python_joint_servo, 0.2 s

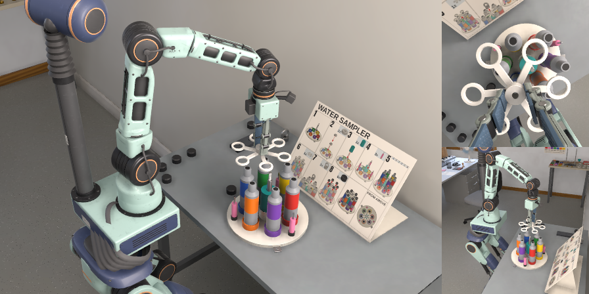R joints -2 3 -23 111 2 66 -1, 393 -134 276, 0 0 -100, -35 -94 0, 32. Torso joints 292. Base. Camera -561 -1100 1264, 51 62 -59, 77 -64 0
arm.servo_j([-0.032, 0.055, -0.404, 1.935, 0.028, 1.154, -0.025])
arm.gripper.move(0.032)
torso.move(0.292)
base.move(0.000, 0.000, 0.000)

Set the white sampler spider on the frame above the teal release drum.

arm.servo_j([0.025, 0.108, -0.441, 1.909, 0.049, 1.130, -0.126])
arm.gripper.move(0.000)
